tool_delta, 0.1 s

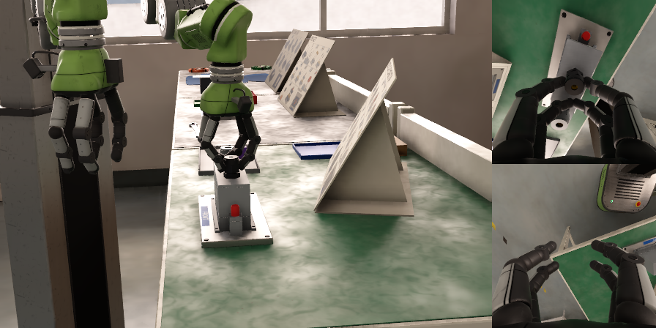R -218 205 874, 0 100 1, 26 -1 96, 52, tips 18 -34 147, 18 34 146, -18 34 147, -18 -33 146. L -41 287 1165, -2 100 6, -92 0 -38, 22, tips 19 19 147, 18 -19 146, -18 -7 142, -18 5 142. Base. Camera 412, -1 24 97, 100 3 0

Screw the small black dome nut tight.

R500500500500500500499i500500501m500500500r500500500 L502493499503500541486t500481493i500526489m500512495r500489495 B500500500
